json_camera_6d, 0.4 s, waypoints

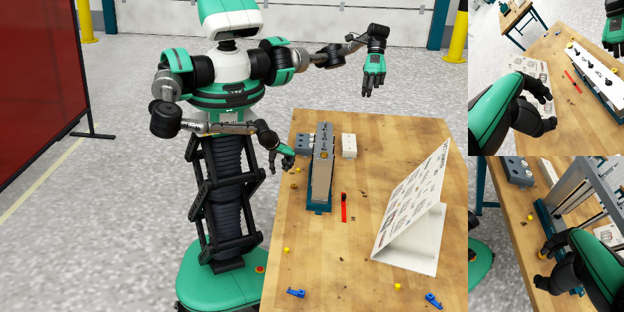R 169 49 1806, -3 87 49, 84 -25 49, 37, tips 15 21 124, 23 73 125, 6 73 125, -10 40 66, -22 39 59. L 484 -236 1777, -1 87 49, 23 -47 85, 29, tips 15 -25 125, 24 -68 125, 7 -69 125, -10 -40 66, -22 -39 60. Base. Camera 1012, 0 -87 -49
{"right": {"position": [0.169, 0.049, 1.806], "rotation": [-0.544, -0.426, 0.723, 0.839, -0.247, 0.486], "gripper": 0.037, "thumb": [0.015, 0.021, 0.124], "index": [0.023, 0.073, 0.125], "middle": [0.006, 0.073, 0.125], "ring": [-0.010, 0.040, 0.066], "little": [-0.022, 0.039, 0.059]}, "left": {"position": [0.484, -0.236, 1.777], "rotation": [-0.973, -0.121, 0.197, 0.231, -0.474, 0.850], "gripper": 0.029, "thumb": [0.015, -0.025, 0.125], "index": [0.024, -0.068, 0.125], "middle": [0.007, -0.069, 0.125], "ring": [-0.010, -0.040, 0.066], "little": [-0.022, -0.039, 0.060]}, "base": [0.000, 0.000, 0.000]}

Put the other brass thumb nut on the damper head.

{"right": {"position": [0.225, 0.078, 1.848], "rotation": [-0.648, -0.378, 0.662, 0.762, -0.306, 0.571], "gripper": 0.037, "thumb": [0.015, 0.020, 0.124], "index": [0.023, 0.073, 0.126], "middle": [0.006, 0.073, 0.126], "ring": [-0.010, 0.040, 0.066], "little": [-0.022, 0.039, 0.059]}, "left": {"position": [0.484, -0.236, 1.778], "rotation": [-0.973, -0.122, 0.197, 0.232, -0.473, 0.850], "gripper": 0.029, "thumb": [0.014, -0.024, 0.125], "index": [0.024, -0.069, 0.125], "middle": [0.007, -0.069, 0.125], "ring": [-0.010, -0.040, 0.066], "little": [-0.021, -0.039, 0.059]}, "base": [0.000, 0.000, 0.000]}
